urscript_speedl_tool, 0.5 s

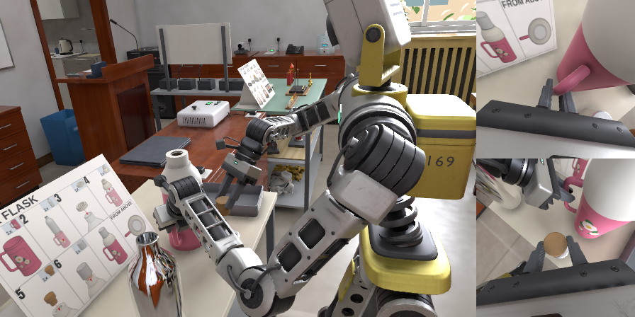R -64 491 843, -49 81 -31, -52 1 85, 42. L -209 550 818, -32 79 52, 85 0 53, 14. Base. Camera 1441, -2 40 92, 100 6 0

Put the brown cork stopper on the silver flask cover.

speedl(in_tool([-0.075, -0.007, 0.100, 0.10, 0.00, -0.15]), a=5) # right
rq_move(181) # right
speedl(in_tool([0.000, 0.000, 0.000, 0.00, 0.00, 0.00]), a=5) # left
rq_move(254) # left
set_base([0.000, 0.000, 0.000])
